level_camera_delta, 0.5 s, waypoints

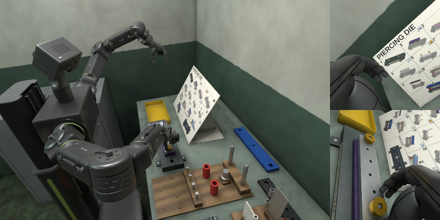R -35 610 640, 0 100 1, 43 0 90, 41, tips 8 12 104, 20 65 106, 6 65 105, -8 34 56, -18 33 50. L -62 345 1079, 0 100 0, -98 0 -19, 65, tips 13 0 104, 20 -78 105, 5 -78 105, -8 -34 56, -18 -33 50. Base. Camera 680, -5 54 84, 100 9 0

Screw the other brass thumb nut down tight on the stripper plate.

R500500500500500500498t504501501m500500500l501500499 L501501501500500500501t500500499i500499500m500500500r500500499l500500499 B500500500
